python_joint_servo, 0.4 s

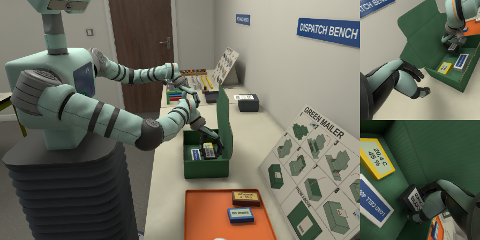R joints 65 15 -67 75 61 -114 100, 530 -30 64, -8 -37 -93, 100 -2 -7, 45, tips 13 8 104, 18 66 105, 4 66 105. L joints 26 60 -20 115 85 -69 39, 471 231 161, 0 -26 -97, -91 41 -11, 25, tips 13 -20 104, 17 -58 106, 3 -58 105. Torso joints 299. Base. Camera 415 -852 585, 0 91 -41, 100 -3 -5
right.servo_j([1.143, 0.267, -1.166, 1.317, 1.071, -1.986, 1.740])
right.gripper.move(0.045)
right.move_thumb(0.013, 0.008, 0.104)
right.move_index(0.018, 0.066, 0.105)
right.move_middle(0.004, 0.066, 0.105)
left.servo_j([0.447, 1.043, -0.343, 2.010, 1.476, -1.207, 0.683])
left.gripper.move(0.025)
left.move_thumb(0.013, -0.020, 0.104)
left.move_index(0.017, -0.058, 0.106)
left.move_middle(0.003, -0.058, 0.105)
torso.move(0.299)
base.move(0.000, 0.000, 0.000)

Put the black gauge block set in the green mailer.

right.servo_j([1.113, 0.221, -1.246, 1.190, 0.968, -1.815, 1.701])
right.gripper.move(0.030)
right.move_thumb(0.014, 0.028, 0.102)
right.move_index(0.017, 0.051, 0.103)
right.move_middle(0.004, 0.058, 0.103)
left.servo_j([0.446, 1.042, -0.343, 2.007, 1.478, -1.205, 0.679])
left.move_thumb(0.013, -0.021, 0.104)
left.move_index(0.017, -0.059, 0.105)
left.move_middle(0.003, -0.059, 0.105)
